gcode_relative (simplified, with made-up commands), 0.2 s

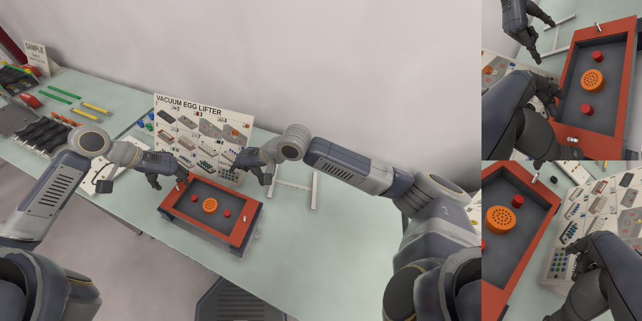R 444 -19 153, 0 0 -100, 45 90 0, 72, tips 15 -12 123, 15 106 124, 6 44 74, -10 41 66, -22 40 59. L 396 212 184, 0 0 -100, -24 97 -1, 58, tips 15 -5 125, 21 -91 127, 6 -65 117, -10 -41 66, -21 -39 59. Base. Head 0 52. Camera 109 1 675, 61 0 -79, 0 -100 0

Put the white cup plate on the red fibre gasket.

T1 G91 G1 X0.0 Y0.0 Z0.0 A0.0 B0.0 C0.0 S71.4
T2 G91 G1 X0.0 Y0.0 Z0.0 A0.0 B0.0 C0.0 S70.5
T2 M100 (thumb) -0.1 9.4 -1.7
T2 M100 (index) -3.0 -7.4 -2.1
T2 M100 (middle) 0.7 10.6 -26.8
